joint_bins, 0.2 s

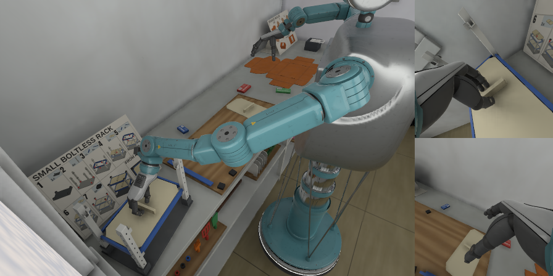R joints 57 91 -54 133 68 -50 67, 412 -301 354, 8 39 -92, 99 -15 2, 96, tips 15 -12 123, 21 106 124, 4 106 125. L joints 64 43 -72 45 37 -79 105, 530 565 137, 2 4 -100, 7 -100 -4, 26, tips 15 -24 125, 22 -65 126, 4 -66 125. Torso joints 406. Base. Camera 72 845 835, 40 -64 -65, -88 -48 -6

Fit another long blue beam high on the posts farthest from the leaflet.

128 128 128 128 128 128 128 255 128 128 128 128 128 128 128 128 128 128 128 128 128 128 128 128 54 128 127 128 128 128 128 128 128 128 128 128 128 128
